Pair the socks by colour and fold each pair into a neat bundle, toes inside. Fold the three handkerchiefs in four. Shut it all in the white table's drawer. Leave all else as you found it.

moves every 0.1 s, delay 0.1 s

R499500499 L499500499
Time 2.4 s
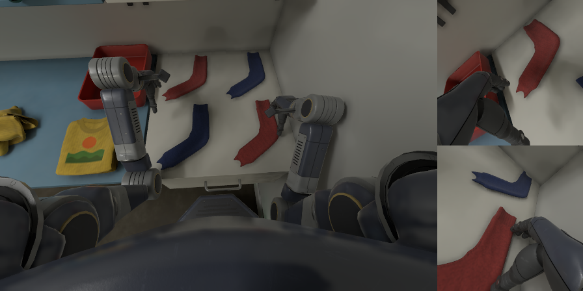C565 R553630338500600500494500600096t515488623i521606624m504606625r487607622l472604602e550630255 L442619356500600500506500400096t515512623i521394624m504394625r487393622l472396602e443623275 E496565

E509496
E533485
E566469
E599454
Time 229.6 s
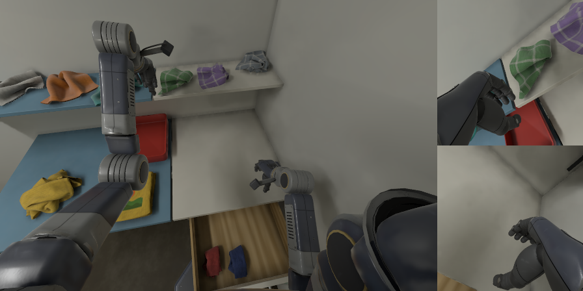C552 R543655327500600500483500598079t515500624i521593625m504594625r488594622l472595607e547630228 L441585382498600507521507402027t515474625i521432626m504432625r487432622l472429609e440592300 E490552

L495503518500497500500
L497502509
hold
L499501498
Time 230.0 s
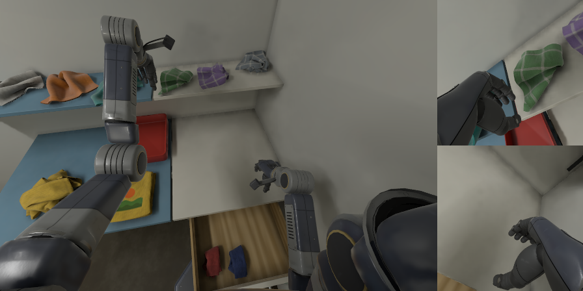C552 R543655327500600500483500598079t515500624i521593625m504594625r488594622l472595607e547630228 L439586391498600505526505404027t515474625i521432626m504432625r487432622l472429609e441586303 E490552

hold
hold
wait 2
L499499497
hold
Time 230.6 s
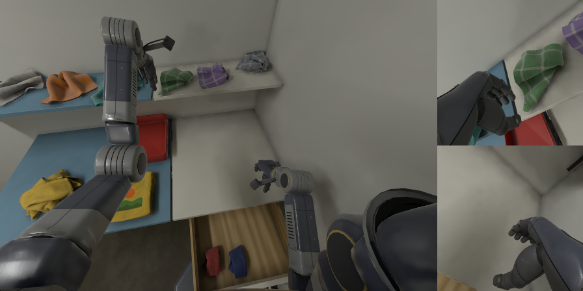C552 R543655327500600500483500598079t515500624i521593625m504594625r488594622l472595607e547630228 L439586391498600506526506404027t515474625i521432626m504432625r487432622l472429609e441586303 E490552

L499500498
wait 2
L500503500499496499500t500497499i500503499m500501499r500502500l500502500
L501506501499492499500t501492498i500506498m500502499
L502508502499490499500t500497499i500503499m500501500
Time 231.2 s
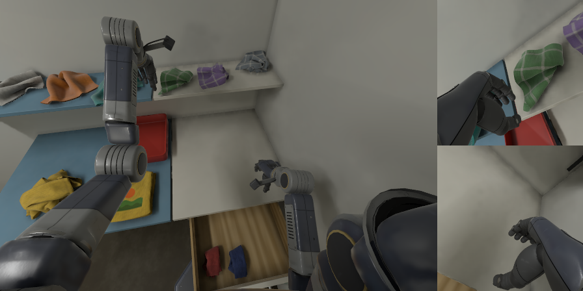C552 R543655327500600500483500598079t515500624i521593625m504594625r488594622l472595607e547630228 L439587391499600505528505404026t515474624i521433626m504432625r487432622l472430609e441586303 E490552

L502510502498488499500t501492498i500504499m500502500
L503511501499489500500t501488497i500506499m500503500
L503511500499492500500t501485495i500508498m500504498
L502510499t499508502i500496501m500499500
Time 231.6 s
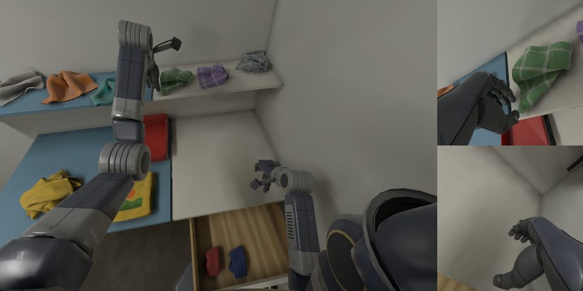C552 R543655327500600500483500598079t515500624i521593625m504594625r488594622l472595607e547630228 L441591393499600502543503410013t516464622i521439624m504435625r487434622l472431609e444585303 E490552

L502508498500499500500m500498501
L501505498
Li500497501
hold
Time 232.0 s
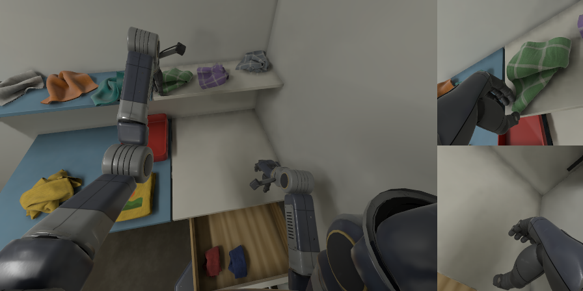C552 R543655327500600500483500598079t515500624i521593625m504594625r488594622l472595607e547630228 L442595393499600501547502412021t515471624i521435625m504434625r487434622l472431609e445586303 E490552

hold
L499500498
L499501498
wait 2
L499501498
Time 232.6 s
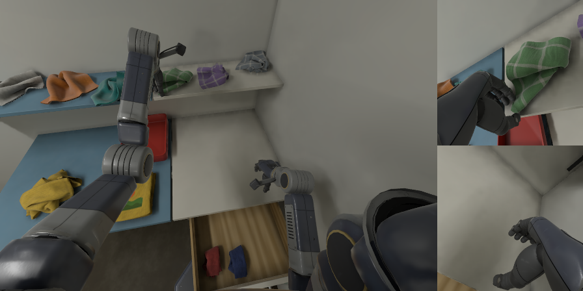C552 R543655327500600500483500598079t515500624i521593625m504594625r488594622l472595607e547630228 L442595393499600502547502412023t515472624i521434626m504434625r487434622l472431609e445587303 E490552

hold
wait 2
L499500498
L499501498
hold
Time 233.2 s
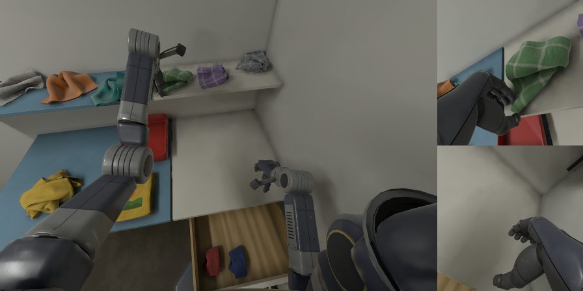C552 R543655327500600500483500598079t515500624i521593625m504594625r488594622l472595607e547630228 L442595393499600502547502412023t515472624i521434626m504434625r487434622l472431609e445587302 E490552

hold
hold
Lt500495500i500505500m500505500r500505500l500505500
L499501498
Li500506500m500505500r500505500l500505500
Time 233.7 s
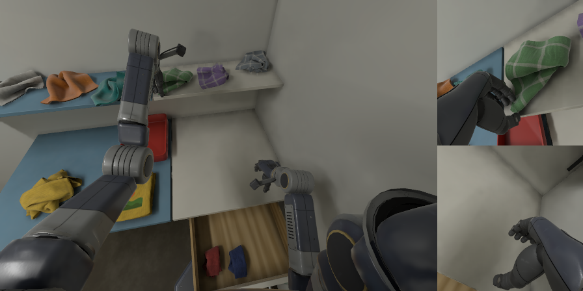C552 R543655327500600500483500598079t515500624i521593625m504594625r488594622l472595607e547630228 L442596393499600502547502412022t515472624i521435626m504435625r487435622l472432609e444587302 E490552

Lt500496500i500506500m500505500r500505500l500506500
Li500506500m500505500r500505500
Lt500497500i500506500m500505500r500506500l500506500
L499502498t500502500i500507500m500505500r500506500l501506500
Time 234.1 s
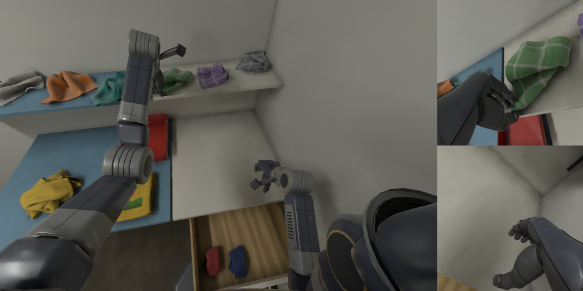C552 R543655327500600500483500598079t515500624i521593625m504594625r488594622l472595607e547630228 L442596393499600502547502412009t515466624i521442626m504442625r487442622l472440609e444587302 E490552

Li500507499m500505500r500506500l501506500
L499502498i500508498m500505500r500506500l500506500
L499501498m500506500r500506500l500506500
Lm500505500
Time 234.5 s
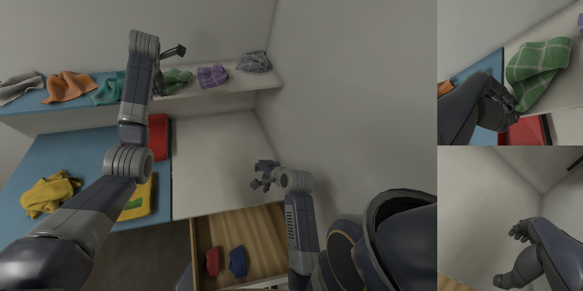C552 R543655327500600500483500598079t515500624i521593625m504594625r488594622l472595607e547630228 L442596393499600502547502412003t515468624i521451625m504449625r487450622l472448610e444587302 E490552

L499501498t501485496i499506498m501503498
Lt503469488i498513494m501506496
Lt506459479i498520489m501509494
Lt506460479i497521489
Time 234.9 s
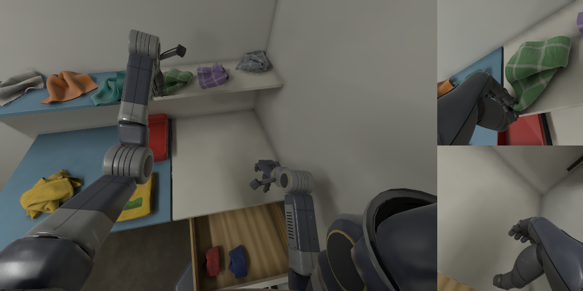C552 R543655327500600500483500598079t515500624i521593625m504594625r488594622l472595607e547630228 L442596393499600501547502412000t514464624i522454624m505455623r487453622l472451609e444587303 E490552

Lt507461479m500507496
L496501501i497520489
L496502501m500508497
hold
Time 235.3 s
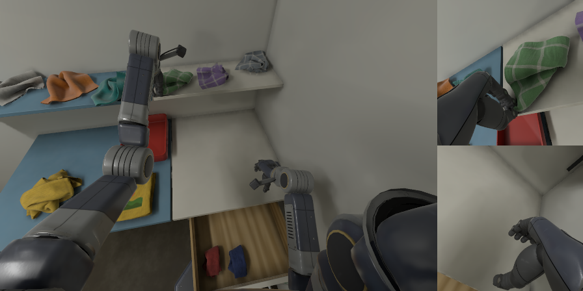C552 R543655328500600500483500598079t515500624i521593625m504594625r488594622l472595607e547630229 L442596393499600501546501411000t513462624i521455624m506456623r487453622l472451609e444587303 E490552

hold
Lt507461479m501508496
Lt508460478
hold
hold
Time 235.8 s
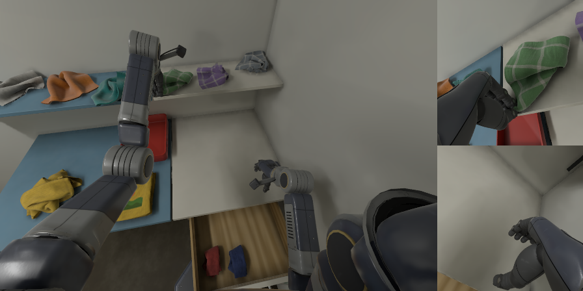C552 R543655328500600500483500598079t515500624i521593625m504594625r488594622l472595607e547630229 L442596393499600501546501411000t513462624i521455624m504458623r487453622l472451609e444587303 E490552

L497499501
L497495500
L497490500
L497485499
L500486497t506467483i497518491m502506496
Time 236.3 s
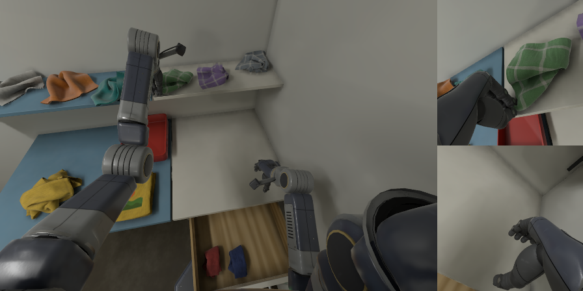C552 R543655328500600500483500598079t515500624i521593625m504594625r488594622l472595607e547630229 L442594393499600501547502412000t513460623i521454624m503457624r487453622l472451609e444586303 E490552

L502485496
R500499498 L502485496t507466482i497519490
L502486497t507466481
L502487498t507465480
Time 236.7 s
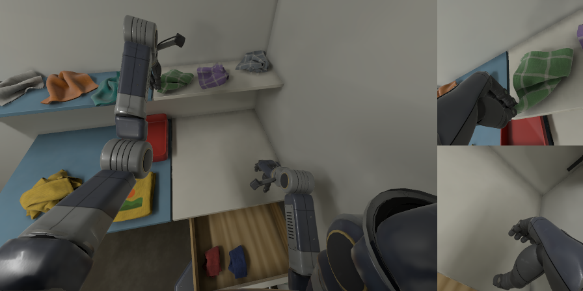C552 R543655327500600500483500598079t515500624i521593625m504594625r488594622l472595607e547630228 L443588392499600502547502412000t513459623i521454624m503456624r487453622l472451609e445583304 E490552

L503488498t507464480i497520489m502508495
L503490498t507464479
L502492498t508463479i497521488
L500496498
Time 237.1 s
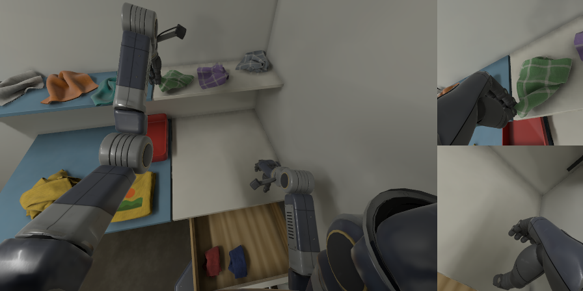C552 R543655327500600500483500598079t515500624i521593625m504594625r488594622l472595607e547630228 L444583392499600502547502412000t513459623i521454624m504456624r487453622l472451609e446579305 E490552

hold
hold
L500492496502501500500m501510494
L502483495504503501500
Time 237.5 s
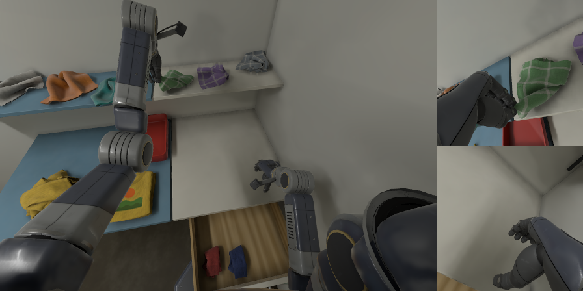C552 R543655327500600500483500598079t515500624i521593625m504594625r488594622l472595607e547630228 L445582392499600501547502412000t513459623i521453624m504455624r487453622l472451609e446578305 E490552

L505477493506505502500
L507474491507507503500
L508475488507508503500
L508479486508508503500
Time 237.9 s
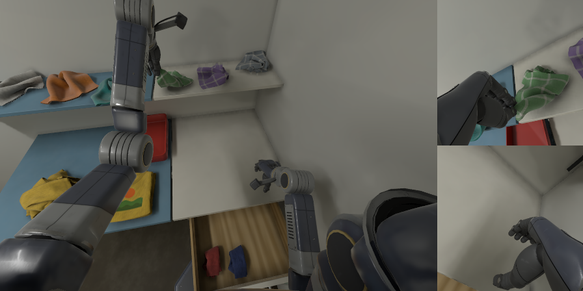C552 R543655327500600500483500598079t515500624i521593625m504594625r488594622l472595607e547630228 L447573391496599510540511409000t513458623i521453624m504455624r487453622l472451609e446578305 E490552

L509488484508509502500
L510495482508511502500
L511499478509512502500
L511500474509512501500
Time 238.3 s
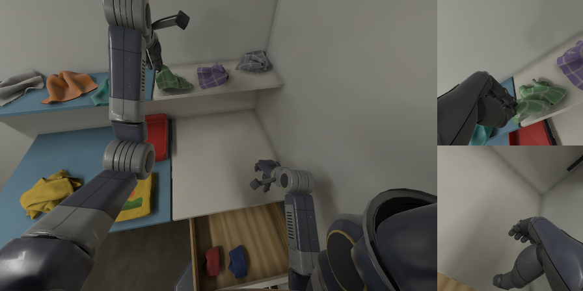C552 R543655327500600500483500598079t515500624i521593625m504594625r488594622l472595607e547630228 L451566385494597523526523406000t513458623i521453624m504455624r487453622l472451609e446585303 E490552

L511501471508513501500
L511501470508513501500
L511501470508513500500
L510501471507514500500
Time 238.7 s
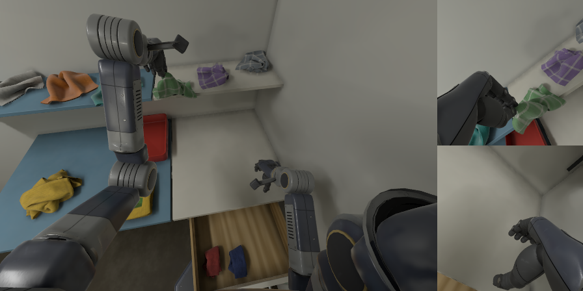C552 R543655327500600500483500598079t515500624i521593625m504594625r488594622l472595607e547630228 L456566375497594535509535407000t513458623i521454624m504455624r487453622l472451609e445597297 E490552

L508503473505514500500
L507506474503515499500
L506510474503515499500
L505513474503515499500
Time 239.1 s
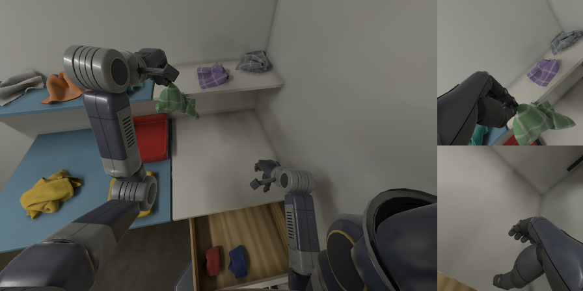C552 R543655327500600500483500598079t515500624i521593625m504594625r488594622l472595607e547630229 L462568362507589544487545412000t513458623i521454624m504455624r487453622l472451609e443606291 E490552

L505514476502514499500
L504514478502512499500
L502513482502510499500
L501510486502508499500
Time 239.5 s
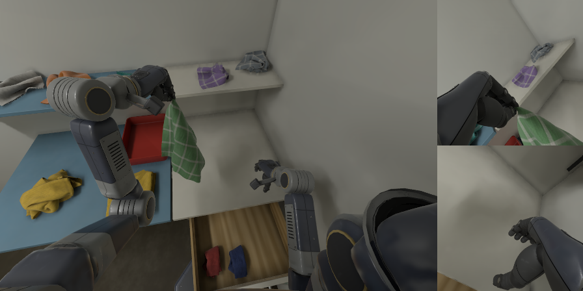C552 R543655327500600500483500598079t515500624i521593625m504594625r488594622l472595607e547630229 L465574352517587546470549418000t513458623i521454624m504455624r487453622l472451609e442614283 E490552

L500505492
L499501497500501500500
hold
hold
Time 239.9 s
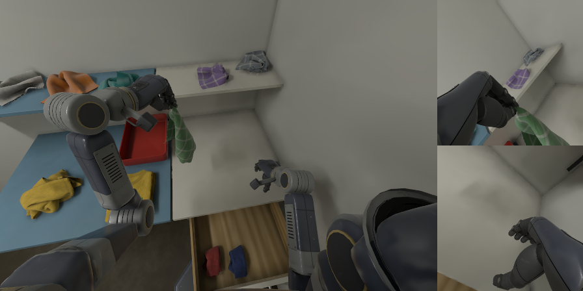C552 R543655327500600500483500598079t515500624i521593625m504594625r488594622l472595607e547630229 L465576349521586546464551422000t513458623i521454624m504455624r487453622l472451609e441617279 E490552

hold
L499500498
hold
hold
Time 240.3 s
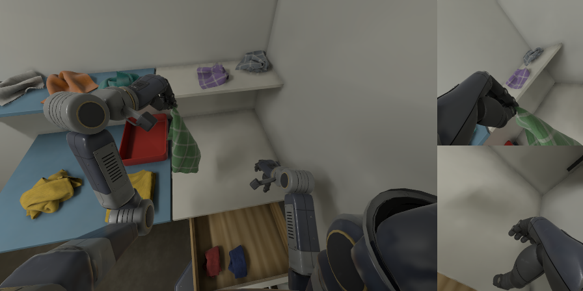C552 R543655327500600500483500598079t515500624i521593625m504594625r488594622l472595607e547630229 L465576349521586546464550421000t513458623i521454624m504455624r487453622l472451609e441617279 E490552

hold
hold
hold
hold
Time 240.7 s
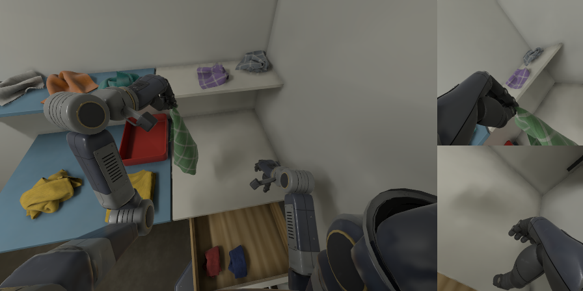C552 R543655327500600500483500598079t515500624i521593625m504594625r488594622l472595607e547630229 L465576349521586546464550421000t513458623i521454624m504455624r487453622l472451609e441617279 E490552

hold
hold
hold
hold
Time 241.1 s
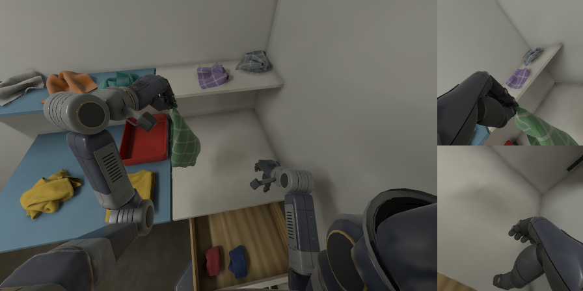C552 R543655327500600500483500598079t515500624i521593625m504594625r488594622l472595607e547630229 L465576349521586546464550421000t513458623i521454624m504455624r487453622l472451609e441617279 E490552

hold
hold
hold
hold
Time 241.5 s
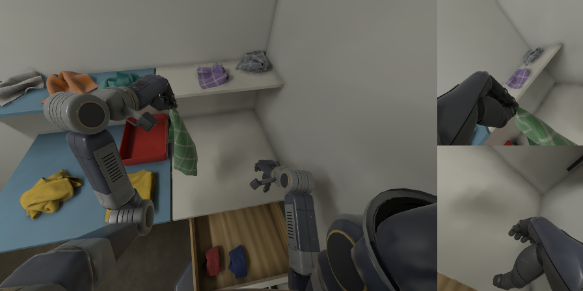C552 R543655327500600500483500598079t515500624i521593625m504594625r488594622l472595607e547630229 L465576349521586546464550421000t513458623i521454624m504455625r487453622l472451609e441617279 E490552

hold
hold
hold
hold
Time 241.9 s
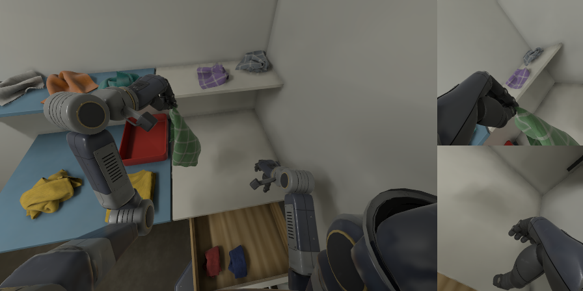C552 R543655327500600500483500598079t515500624i521593625m504594625r488594622l472595607e547630229 L465576349521586546464550421000t513458623i521454624m504455624r487453622l472451609e441617279 E490552

hold
hold
hold
hold
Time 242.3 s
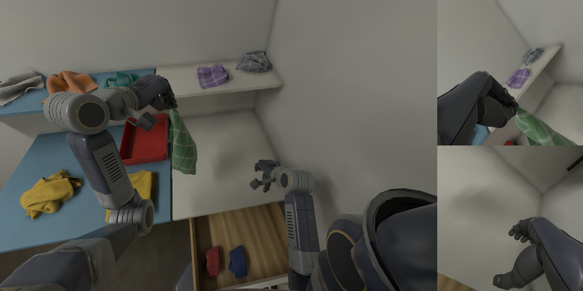C552 R543655327500600500483500598079t515500624i521593625m504594625r488594622l472595607e547630229 L465576349521586546464550421000t513458623i521454624m504455624r487453622l472451609e441617279 E490552

hold
hold
hold
hold
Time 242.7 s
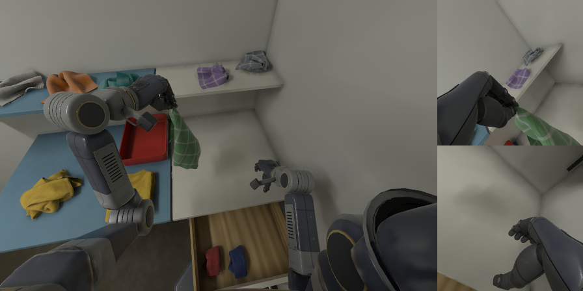C552 R543655327500600500483500598079t515500624i521593625m504594625r488594622l472595607e547630229 L465576349521586546464550421000t513458623i521454624m504455624r487453622l472451609e441617279 E490552

hold
hold
hold
hold
